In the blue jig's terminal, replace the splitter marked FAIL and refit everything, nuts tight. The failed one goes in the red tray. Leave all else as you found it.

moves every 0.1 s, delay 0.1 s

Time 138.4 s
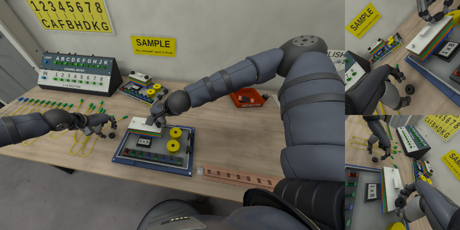C548 R482612337499600500432499573023t515527624i524565626m506564625r490540563l479539556e574534328 L420625334500600500459500409044t515483625i524424625m506424625r490460566l479461559e368545252 E485548

Rm500495498l500500498
Ri499493498r500500497l500500498
Rt501512497l500500498
Rr500501497l500501498
Rl500501498
hold
R500500500500502500500t501513497r499501498l500501499
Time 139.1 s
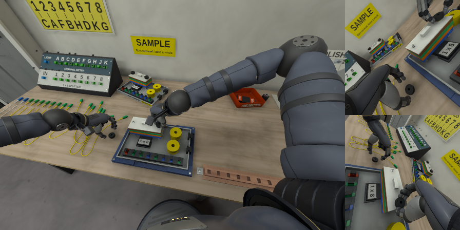C548 R482612337499600500432499573023t515527624i524565625m507564625r490541558l479540552e574534328 L420625334500600500459500409044t515483625i524424625m506424625r490460566l479461559e368545252 E485548

R500500500500520500500l500501499
R500500500500542499500i499492498e464501509
R499500500500553500500t502514496m499494498r500501499l500501499
R499500500500555500500t502515496e447502507
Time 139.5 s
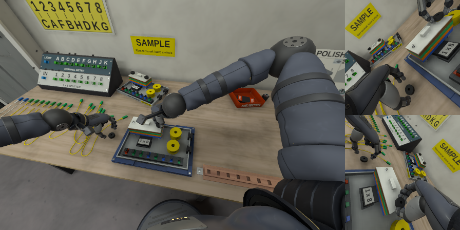C548 R482612337500600500467500594022t514527624i524565625m507564625r490542556l478541551e562535330 L420625334500600500459500409044t515483625i524424625m506424625r490460566l479461559e367545252 E485548

R500500500500555500500t503515496i498492498
R500500500500556499500r500501500e452509502
R500500500500556499500
R500500500500553499500e465509498
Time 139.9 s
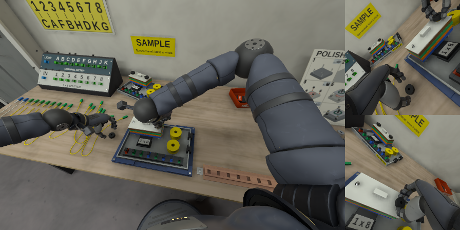C548 R482612337499600500547500588022t515527624i524565626m506564625r490543556l478542551e542538331 L420625334500600500459500409044t515483625i524424625m506424625r490460566l479461559e368545252 E485548

R500500499500534499500
R500499499500513499500
hold
hold
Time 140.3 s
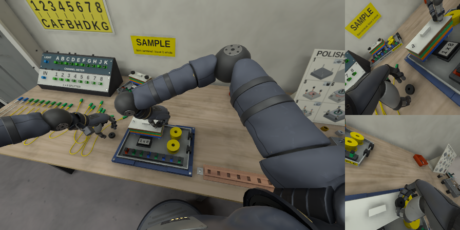C548 R482612336501600500579499562022t515527624i524565626m506564625r490543556l478542551e536540331 L420625334500600500459500409044t515483625i524424625m506424625r490460566l479461559e368545252 E485548

R500500500500522500500e487489495
R500500500500543500500e474480490
R499500500500539500500e467460480
R500500500500528500500e467453474
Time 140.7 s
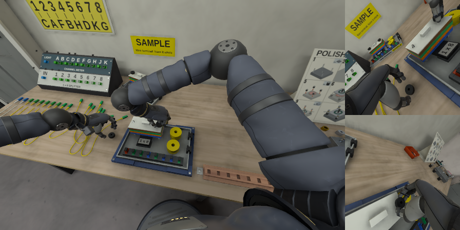C548 R482612336501600500596499527022t515527624i524565626m506564625r490543556l478542551e527530326 L420625334500600500459500409044t515483625i524424625m506424625r490460566l479461559e368545252 E485548

R500499500500523500500e469463473
R501500500499521500500e472475476
R500500500500520501500e477482479
R500499500500513501500e486490487
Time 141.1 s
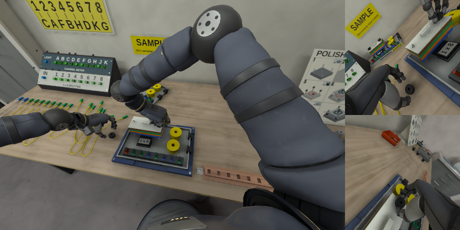C548 R482612337501600500600499493022t514527624i524565626m506564625r490543556l478542551e515517315 L420625334500600500459500409044t515483625i524424625m506424625r490460566l479461559e368545252 E485548

hold
hold
R500500500500500500500
hold
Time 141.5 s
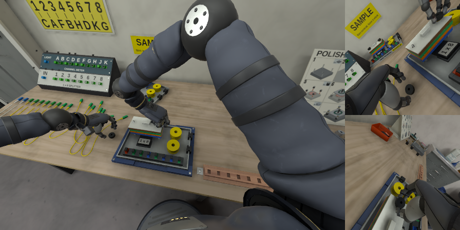C548 R482612336500600500599500485022t514527624i524565626m506564625r490543556l478542551e513517314 L420625334500600500459500409044t515483625i524424625m506424625r490460566l479461559e368545252 E485548

Rt502508499i499495499m500497499
Rt500501500i500499500m500499500
Rt500499500i500501500m500501500
Rt500498500i500503500m500503500
R500500500t500497500i500504500m500504500
Rt501495500i500507500m500507500r500499502l500499501
Rt501496500i500505500m500505500r500497503l500498504
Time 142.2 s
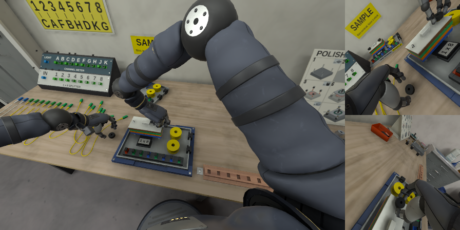C548 R482612337500600500599500485031t514523625i524570626m506569626r490543556l478542551e514517314 L420625334500600500459500409044t515483625i524424625m506424625r490460566l479461559e368545252 E485548

Rt501498500r500496505l501497504
Rr500499506l501499505
Ri500499500r500500505
Rl500500502
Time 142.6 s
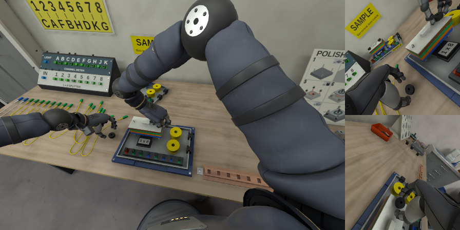C548 R482612337500600500599500485036t515521625i524573626m506572626r490540563l478540556e514517314 L420625334500600500459500409044t515483625i524424625m506424625r490460566l479461559e368545252 E485548

Rr500500502l500500502
Rr500500502
Rr500500502l500500502
R501500500500490500500e505500503
R501500500500468500500l501500501e517502511
R501500499500452500500e529507518
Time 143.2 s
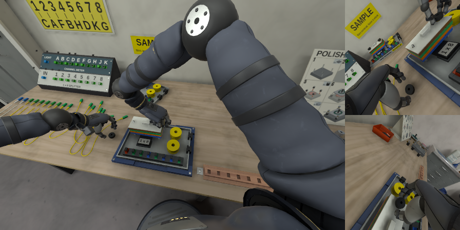C548 R483612337500600500600500497036t515521625i524572626m506572626r490540566l478539559e517517316 L420625334500600500459500409044t515483625i524424625m506424625r490460566l479461559e368545252 E485548

R500500500500447500500e537513522
R500500500500446500500e542520524
R500500501500446500500e547526524
R500500501501446501500e548522518
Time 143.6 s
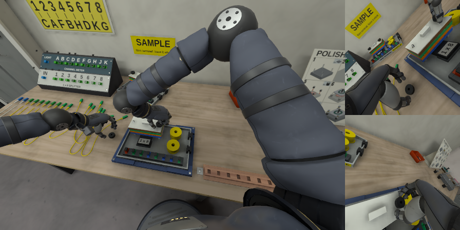C548 R482612336501600499571500570036t515521625i524572626m506572626r490540566l479539559e535525327 L420625334500600500459500409044t515483625i524424625m506424625r490460566l479461559e368545252 E485548

R500499501501447501500
R500499500501457500500
R500499499501478500500
R499500500
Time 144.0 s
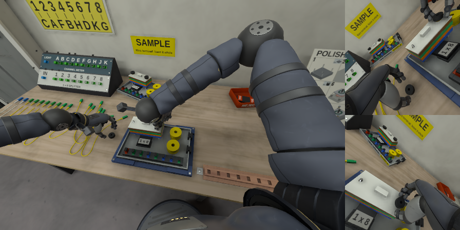C548 R482612336500600500510500600036t515521625i524572626m506572626r490540566l479539559e549527329 L420625334500600500459500409044t515483625i524424625m506424625r490460566l479461559e367545252 E485548

hold
R500501501500500500500
R501500500
hold
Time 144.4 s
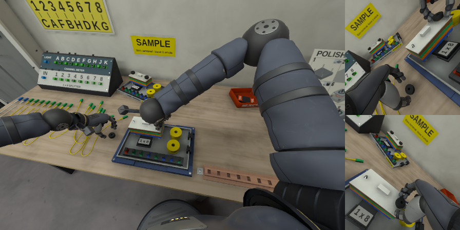C548 R482612337500600501508499600036t515521625i524572626m506572626r490540566l479539559e550527329 L420625334500600500459500409044t515483625i524424625m506424625r490460566l479461559e368545252 E485548

hold
Rt500504500i500495500m500496500
Rt500506500i500493500m500495500
Ri500493500m500495500
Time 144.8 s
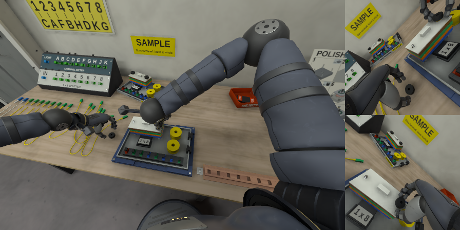C548 R482612336500600501508499600029t515524625i524568626m506569626r490540566l479539559e550527329 L420625334500600500459500409044t515483625i524424625m506424625r490460566l479461559e368545252 E485548

Rt500505500i500493500m500495500
Rt500505500i500498499m500495500
Rt500500499m501494500
Rt500506498i499494498m500498498
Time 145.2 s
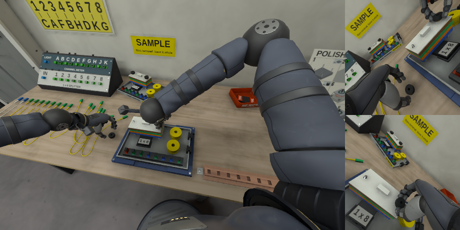C548 R482612337500600501508499600024t515526625i524566626m506565626r490540566l479539559e550527329 L420625334500600500459500409044t515483625i524424625m506424625r490460566l479461559e368545252 E485548

Rt501511497i498491498m500496497r500500497l500500498
Rt501513498m500497498
Rr500500497l501500497
Rt501511497r500500497
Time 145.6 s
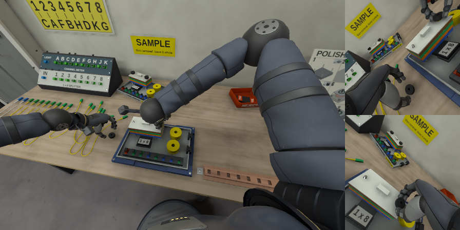C548 R482612336500600501508499600023t515527625i524564626m506565625r490540563l479539557e550527329 L420625334500600500459500409044t515483625i524424625m506424625r490460566l479461559e368545252 E485548

Ri499492498r500500497l501500498
Rr500500497l500500498
hold
Ri499493498r500500497l500500498
hold
R500500500500503500500r500501498l500501498
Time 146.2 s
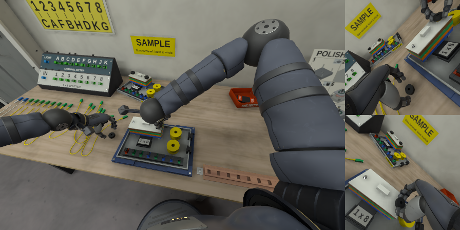C548 R482612336500600501508499600023t515527624i524564626m506565625r490540559l479540553e550527329 L420625334500600500459500409044t515483625i524424625m506424625r490460566l479461559e368545252 E485548

R500500500500521500500
R500500500500541500500e470508501
R499500500500551500500t502512497m499496498r499501499l500501499
R499500500500552500500t503513497i499492498m499495498e469513499
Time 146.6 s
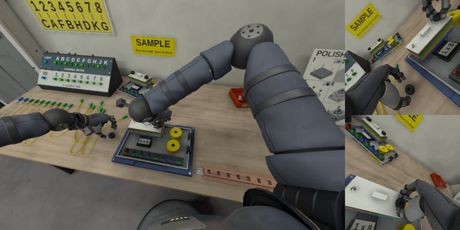C548 R482612337500600501556499583023t513527624i524564626m506565625r490541557l479541552e539530329 L420625334500600500459500409044t515483625i524424625m506424625r490460566l479461559e368545252 E485548

R500499500500534500500t504514497m500494498l500501499
R500499500500512500500t505515497i498491498r500501499
Rm500493498
Rt505515496r500501499
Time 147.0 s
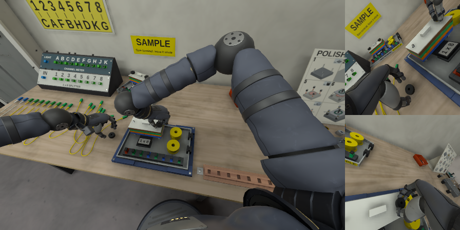C548 R482612337500600501578499562022t513527624i524564626m506565625r490542556l478542551e534532329 L420625334500600500459500409044t515483625i524424625m506424625r490460566l479461559e367544252 E485548

R500500500499503500500r500501499
R500500500499521500500
R500500499500540500500e485508499
R500501498500540499500e472478486
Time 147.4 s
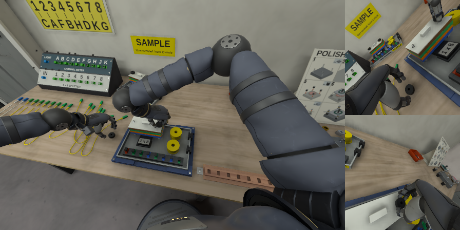C548 R482612336500600500594500535022t513527624i524564626m506565625r490543556l478542551e531534328 L420625334500600500459500409044t515483625i524424625m506424625r490460566l479461559e367545252 E485548

R500501499500532499500e461453471
R500500499500527500500e462457467
R500499500500526501500t506515496e468473472
R500499501499518501500e480486482
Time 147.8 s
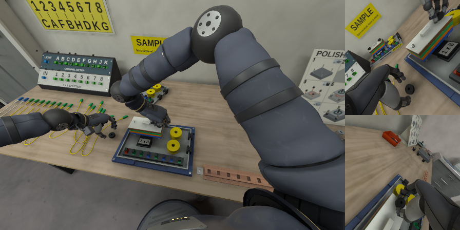C548 R482612337501600501600499492022t514527624i524564626m506565625r490543556l478542551e516518316 L420625334500600500459500409044t515483625i524424625m506424625r490460566l479461559e368545252 E485548

R500500501500508501500
R501500500500502500500
hold
Rt506514497i498492498m500494498
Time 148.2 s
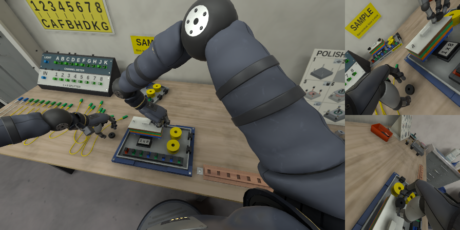C548 R482612337501600500599499485022t514527624i524564626m506565625r490543556l478542551e514517314 L420625334500600500459500409044t515483625i524424625m506424625r490460566l479461559e368545252 E485548

Rt503506499i499496499m500497499
Rt500499500i500501500m500501500
Rt500498500i500502500m500502500
Rt500497500i500503500m500503500
Rt501497500i500504500m500504500
Rt501495500i500509500m500506500r500499502l500499501
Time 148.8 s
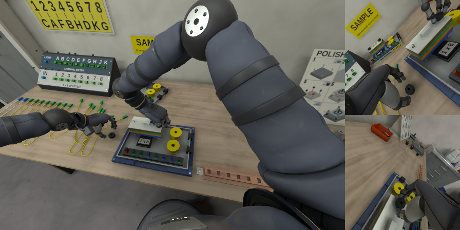C548 R482612337501600500599499485029t513524624i524567626m506568626r490543556l478542551e514517314 L420625334500600500459500409044t515483625i524424625m506424625r490460566l479461559e368545252 E485548

Rt501497500i500506499m500504500r500498506l500499503
Ri499503499r500500505l500499503
Rt501500500r500499503l501498506
Rr500500502l500499503
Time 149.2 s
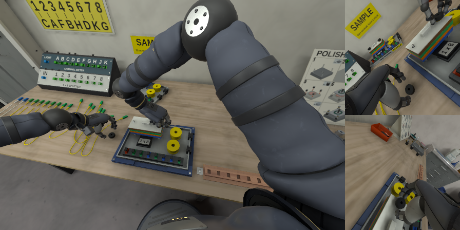C548 R482612337501600500599499485037t514521624i524573625m506572626r490542561l478540555e514517314 L420625334500600500459500409044t515483625i524424625m506424625r490460566l479461559e368545252 E485548

Rr500500502l500500503
Rr500500502l500500502
Rr500500502l501499502
R500499500500499500500r500500502l501500501
R500500499500483500500r500500502l501500501e508500504
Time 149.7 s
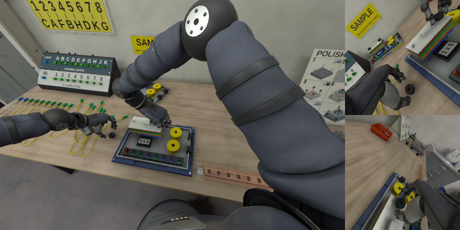C548 R482612337501600500599499485036t515521624i523573625m506572626r490541564l479539559e514517314 L420625334500600500459500409044t515483625i524424625m506424625r490460566l479461559e368545252 E485548

R501500499500462500500e521503513
R501500500499449500500r500499501e532508520
R500500500500446500500r500499501e538514523
R500500500500446501500e544521524
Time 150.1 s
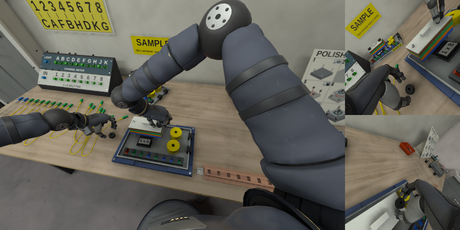C548 R483612336501600499586500551036t515521624i523573625m506572626r490540566l479539559e526520322 L420625334500600500459500409044t515483625i524424625m506424625r490460566l479461559e368545252 E485548

R499500501500446501500e549527523
R499500502501446501500e547519515
R500500501501446501500
R500499500501446500500
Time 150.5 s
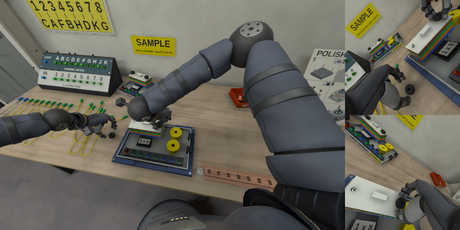C548 R482612336500600499521501598036t515521624i523573625m506572626r490540566l479539559e547527329 L420625334500600500459500409044t515483625i524424625m506424625r490460566l479461559e367544252 E485548

R500499500501446500500e549494497
R501500500500446501500
R501500500500446501500e548497491
R501500501500462501500
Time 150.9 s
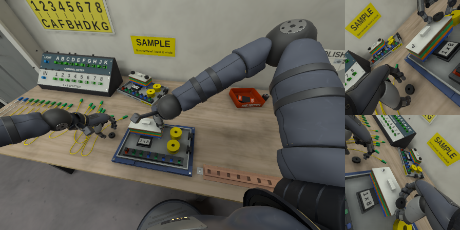C548 R482612336500600500442500582036t515521624i523573625m506572626r490540566l479539559e567526327 L420625334500600500459500409044t515483625i524424625m506424625r490460566l479461559e367544252 E485548

R500499502500484501500
R499500501500497500500
hold
Rt500502500i500499500m500498500
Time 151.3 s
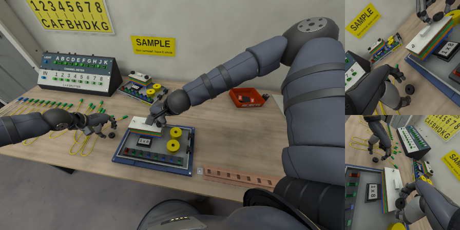C548 R482612336500600500431500573036t515521624i523573625m506572626r490540566l479539559e571525326 L420625334500600500459500409044t515483625i524424625m506424625r490460566l479461559e368544252 E485548

Rt500505500i500495500m500494500
Rt500505500
Rt500505500i500495500m500494500
Rt500504500i500495500m500494500
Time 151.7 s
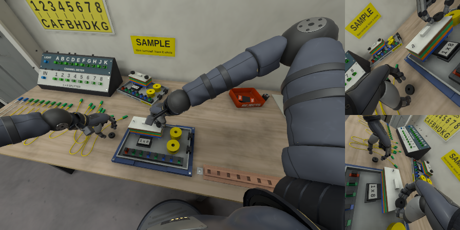C548 R482612336500600500432500573026t515525625i523567625m506566626r490540566l479539559e571525326 L420625334500600500459500409044t515483625i524424625m506424625r490460566l479461559e368544252 E485548

Rt500499500i500495500m500499500
Ri500498500
Rt501507498m500496498
Rt501513497i499497499m500493498r500500497l500500498
hold
Ri500496499r500500497l501500497
Rr500500497
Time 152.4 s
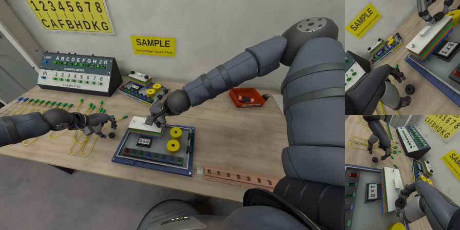C548 R482612336500600500432500573024t515526624i523565625m507565626r490540563l479539557e570525326 L420625334500600500459500409044t515483625i524424625m506424625r490460566l479461559e368544252 E485548

Rt501512498r500500497l501501497
Rm499494497r500500497
Rt501512497i499495498m499493497r500500497l500500498
Rl500500498
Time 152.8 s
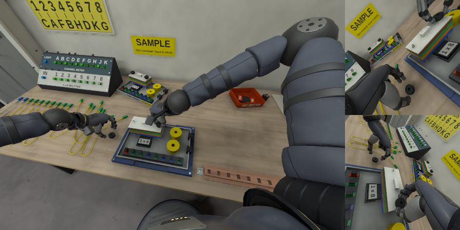C548 R482612336500600500432500573023t515527624i524565625m506565626r491540559l479540554e571525326 L420625334500600500459500409044t515483625i524424625m506424625r490460566l479461559e368544252 E485548

Rt501512497r500501497l500500498
hold
Rt502513497l500501499
R500500500500516500500r499501499l500501499
R500500500500539500500e472502508
R500500500500551500500t502514497i499495499m500492497r499501499l500501499
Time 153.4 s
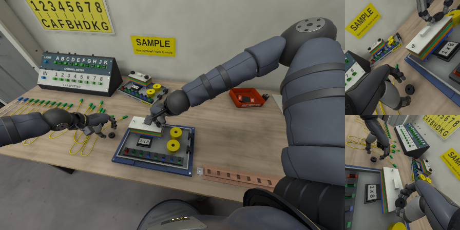C548 R482612336500600500445500584023t514527624i524565625m506566626r490541557l479541552e565526328 L420625334500600500459500409044t515483625i524424625m506424625r490460566l479461559e367544252 E485548

R500500501500553500500t504515497i499495499m500491497r500502499e450501505
R500500500500538500500t506514497
R500500500500517499500t508514497
R501500500t510514496m499490496
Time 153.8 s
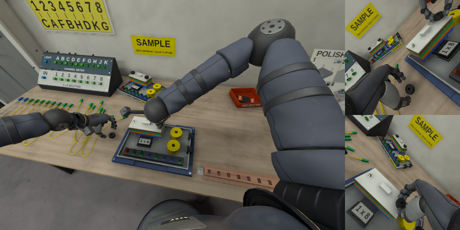C548 R482612337499600500505500600022t510528624i524563625m507566626r490543556l478542551e551527329 L420625334500600500459500409044t515483625i524424625m506424625r490460566l479461559e368545252 E485548

hold
Rt510513497m499491497
R500500500500501500500t504506499i499498499m500496499
Rt499500500i500501500m500501500
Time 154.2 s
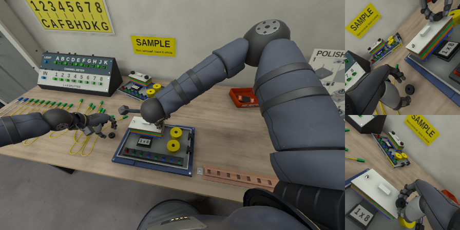C548 R482612336500600500506500600022t511527624i524564625m506566626r490543556l478542551e550527329 L420625334500600500459500409044t515483625i524424625m506424625r490460566l479461559e368545252 E485548

R501500500500502500500t499498500i500502500m500502500
Rt500497500i500503500m500503500
R500500500t501496500i500504500m500504500
Rt502494500i500508500m500507500r500499502l500499501
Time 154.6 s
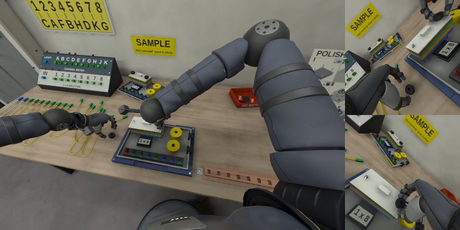C548 R482612336500600500508500600028t510525624i524566625m506568626r490543556l478542551e550527329 L420625334500600500459500409044t515483625i524424625m506424625r490460566l479461559e368545252 E485548

Rt503495500r500498506l501498505
Rt504497500m500503499r500499504l500499504
R500499500r500497504l500499503 Lt500497500i500502500m500501500
R500493500t502500500r500498504l500500502 L501505499t500494500i500505500m500505500
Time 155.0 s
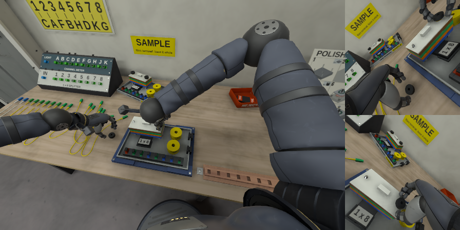C548 R482612336500600500508500600039t513519624i524574625m506574625r490541560l478540555e550527329 L420625334500600500459500409044t515483625i524424625m506424625r490460566l479461559e368545252 E485548

R501483500 L502511499i500505500e500511502
R508478501500495500500l500500502 L502515499t500495500i500505500m500505500e499514501
R519479503500488500500r500500502 L500514499t500495500i500505500m500505500
R530483505500484500500l500500502 L501509500i500505500m500505500
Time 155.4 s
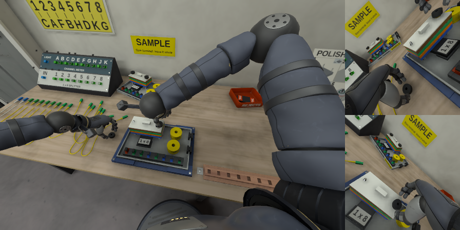C548 R485605337500600500503500600040t514519624i524574625m506574625r490539564l478540557e559522327 L421630334500600500459500409031t515476625i524430626m506430625r490460566l479461559e368549252 E485548

R538487505500482500500r500501501 L501505500t500495500i500505500m500505500
R542489506500482500500r500501501l501499502e566500480 Lt500498500i500506500m500505500
R543489506500482500500e568504473 L500501500t500500499i500500499m500505500
R544490506500481500500e568511467 Lt501494498i500502499m500501499
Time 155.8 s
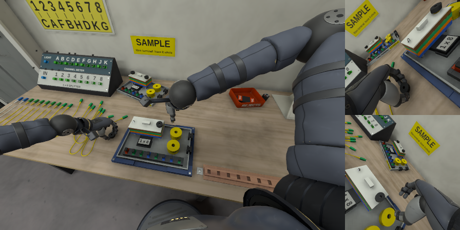C548 R501599340500600500476500597040t514519624i524574625m506574625r490540566l479539559e587522319 L420632334500600500459500409025t515474625i524435626m506435626r490460566l479461559e367550253 E485548

R545491507500481500500e567520462 Lt501487497i499504499m500502498r500500497l500500498
R545491507500481500500e562531459 Lt501486497i499506499m500503498
R545490507500482500500e554534457 Lt501489498r500500497l501500497
R544490507500482500500e543534458 Lm500505498r500500497l501499497
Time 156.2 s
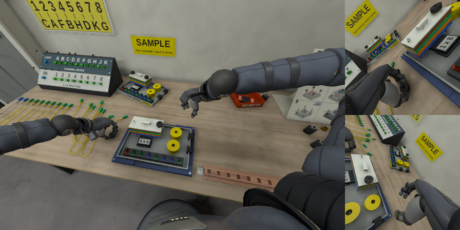C548 R520595343499600500450500586040t514519624i524574625m506574625r490540566l479539560e614534301 L420632334500600500459500409023t515472624i524434626m506435625r490460563l479461558e367549253 E485548

R542491507500482499500e533533462 Lt501489497i499507498
R534493505500485499500 Lt501488497r500500497l500500498
R524495504500490499500 Lr500500497l500500498
R513497503500494499500 Ll500500498
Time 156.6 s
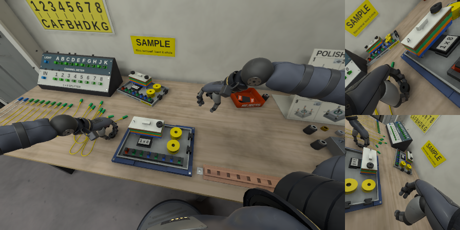C548 R537591345499600500431499572040t514519624i524574625m506574625r490540566l479539560e625545288 L420632334500600500459500409023t515472624i524435625m506435625r490460560l479460555e367550253 E485548

Lm500505498r500499497l500499498
Lt502487497l500499498
R500500500500500500500 Li499507498m500506498
Lr500499499l500499499
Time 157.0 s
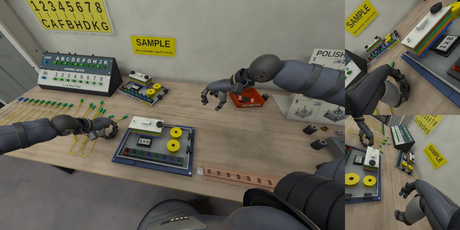C548 R539591346500600500428500570040t514519624i524574625m506574625r490540566l479539560e625546287 L420632334500600500459500409023t515472624i524435625m506435625r490459557l478459552e368550253 E485548

Lt502486496
L500493500r500499499
L500484500r499499499
L500477500500496500500i499508498r499498499
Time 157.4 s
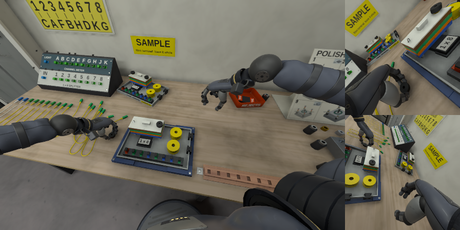C548 R539591346500600500428500570040t514519624i524574625m506574625r490540566l479539560e625546287 L420630334500600500459500409022t515472624i524434625m507435625r490458556l478459551e367548252 E485548

R500500499 L501475500500490500500
L502473500500485500500
L503471501500482500500
L506471501500482500500e503487503
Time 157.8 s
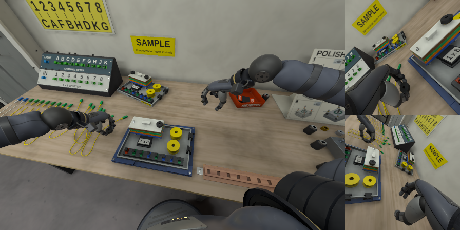C548 R539591346500600500428500570040t514519624i524574625m506574625r490540566l479539560e625546287 L421619334500600500475500403022t515472624i524434625m507435625r490457556l478458551e367545250 E485548

L510472502500482500500
L515476504500482501500
L520481505500482500500
L526488507500482500500
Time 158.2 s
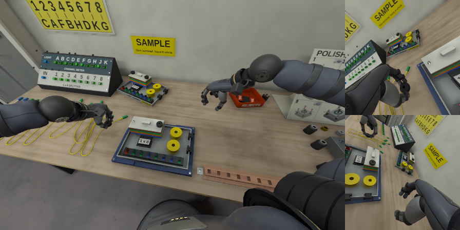C548 R539591346500600500428500570040t514519624i524574625m506574625r490540566l479539560e625546288 L426607335500600501502501400022t515472624i524434625m507435625r490457556l478458551e370540256 E485548

L531496508499482500500
L534500508499483500500e529492540
L535500508500483500500e534492540
L532501508500483500500e533497536
